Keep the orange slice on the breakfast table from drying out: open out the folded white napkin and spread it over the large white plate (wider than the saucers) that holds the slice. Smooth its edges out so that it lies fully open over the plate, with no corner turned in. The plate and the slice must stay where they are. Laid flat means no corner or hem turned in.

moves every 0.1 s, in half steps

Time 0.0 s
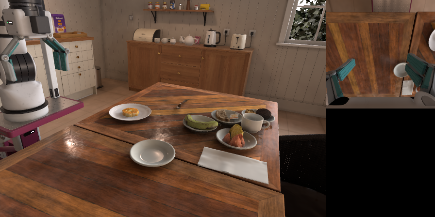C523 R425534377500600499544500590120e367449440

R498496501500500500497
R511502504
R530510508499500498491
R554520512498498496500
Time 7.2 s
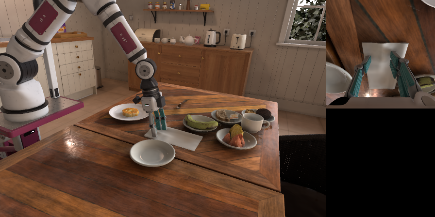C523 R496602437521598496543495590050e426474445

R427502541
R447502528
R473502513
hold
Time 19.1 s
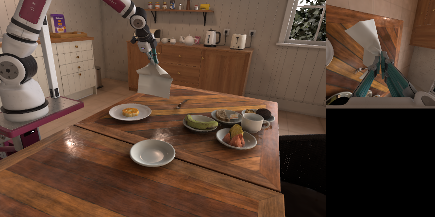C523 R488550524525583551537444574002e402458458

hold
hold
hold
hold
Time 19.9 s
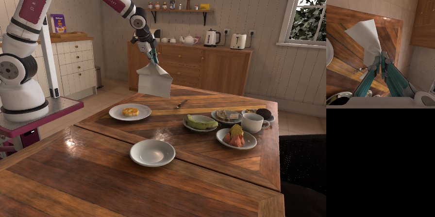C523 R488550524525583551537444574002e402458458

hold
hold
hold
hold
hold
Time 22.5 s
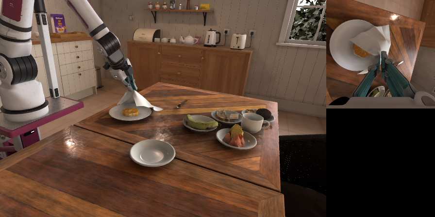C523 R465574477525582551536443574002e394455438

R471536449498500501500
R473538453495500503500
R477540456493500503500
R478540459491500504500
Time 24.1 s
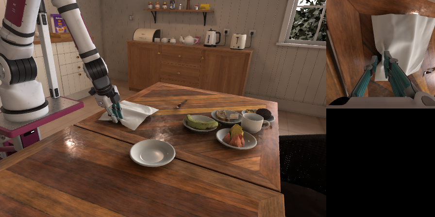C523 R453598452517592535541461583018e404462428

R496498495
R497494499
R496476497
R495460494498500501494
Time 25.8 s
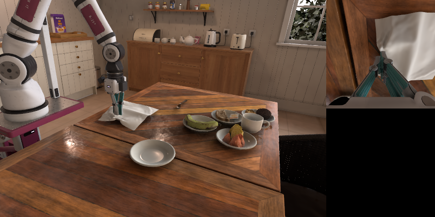C523 R454592454500600501544499590000e403458457

R498500501
R498504501
R497506499497500499500
R496506500
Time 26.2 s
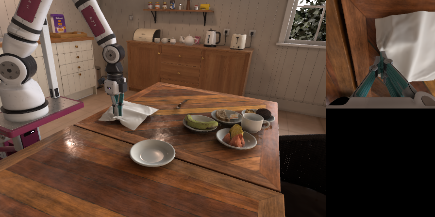C523 R454593454500600500544500590000e404459457

R496504502
R498506501
R497506499
R497506499
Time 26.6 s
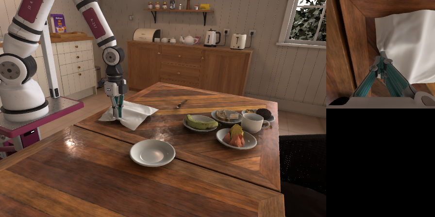C523 R453595454500600500544500590000e405460458

R498504501
R498504501
R497504499
hold
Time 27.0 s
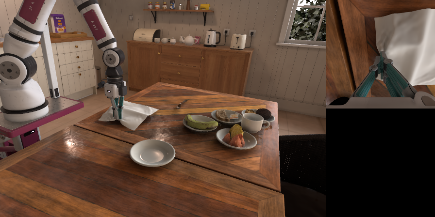C523 R453597454500600500544500590000e407461458

R497500499
hold
R498500501
R498500501
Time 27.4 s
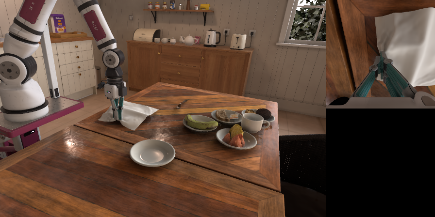C523 R453598454500600500544500590000e407461458

hold
R497500499
hold
R498496501
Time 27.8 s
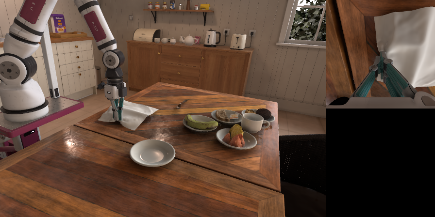C523 R453598454500600500544500590000e407461458

hold
hold
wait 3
R499498503
R503498505
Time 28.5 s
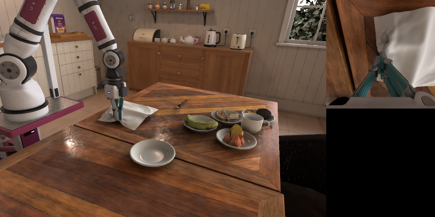C523 R453598455500600500544500590000e407461458

R504498509
R503498512
R503498512
R506498513500500500500
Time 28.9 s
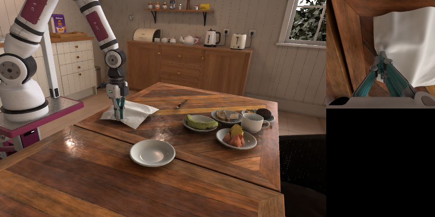C523 R455598457500600499544500590000e408461459

R506498513
R503498512
R502498510
R502498510
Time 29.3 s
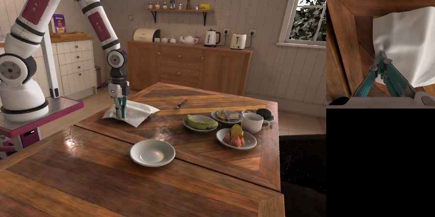C523 R456598459500600499544500590000e409462461

hold
hold
R500496500
hold
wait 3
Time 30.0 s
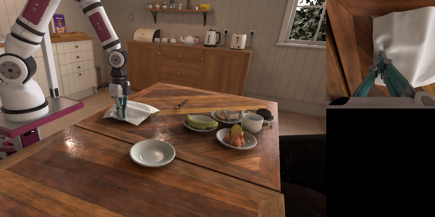C523 R456599460500600500544500590000e409462461

R498478501
R500462504
R508458521
R518466538
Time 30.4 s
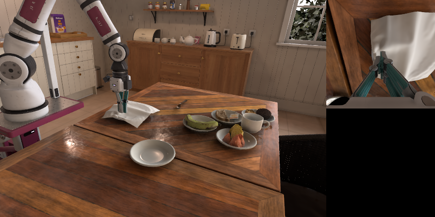C523 R458592463500600500544500590000e405460462

R527476556
R529488561
R525504552
R516518534
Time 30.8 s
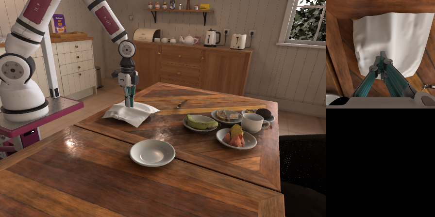C523 R464592475500600499544501590000e406462467

R507524519
R500522504
R497512499
R497502499
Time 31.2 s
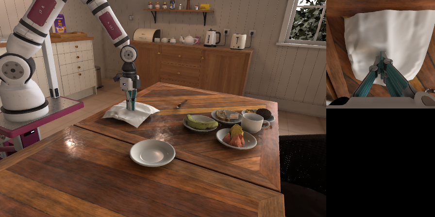C523 R464596476500600499544500590000e410465469

hold
hold
R497474499
R498450496500500500525
R497432479
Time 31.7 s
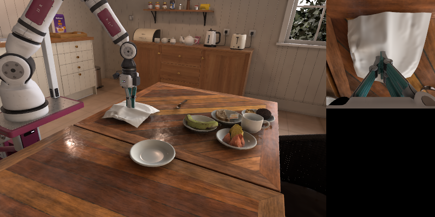C523 R464591476500600500544500590000e407462468

R495426458501500502540
R493424439503500501540
R492428426502500499540
R491434425500500500540
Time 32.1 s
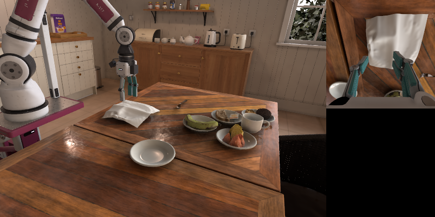C523 R463576464500600501544499590075e396456460

R493440430498500501540
R495454447498500501528
R495468467
R497482484
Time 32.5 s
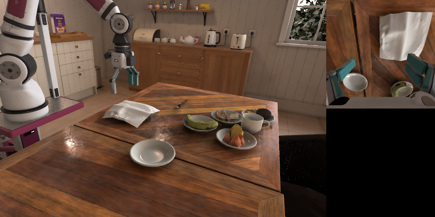C523 R462566452500600500544500590120e390453455

hold
R499498498500500500500
hold
hold
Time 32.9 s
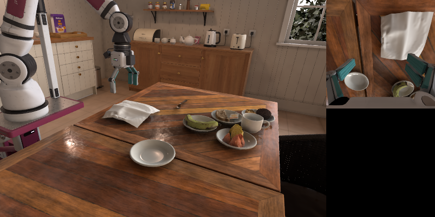C523 R462565451500600500544500590120e390453455

hold
hold
R499496503
hold
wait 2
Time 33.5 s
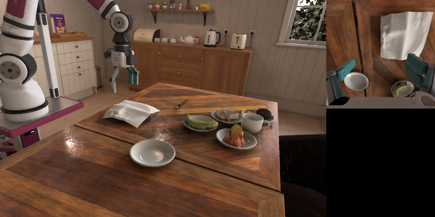C523 R463565452500600500544500590120e390453455

R498496501
hold
hold
hold
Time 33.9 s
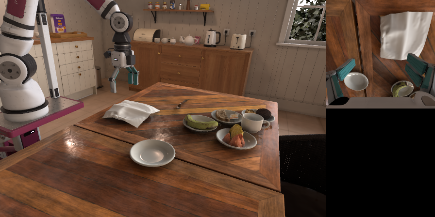C523 R463565452500600500544500590120e390453455

hold
hold
hold
hold
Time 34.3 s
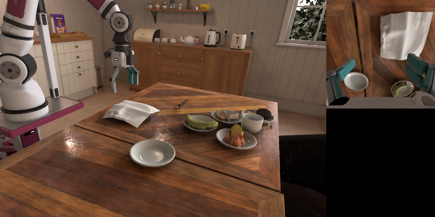C523 R463565452500600500544500590120e390453455

done
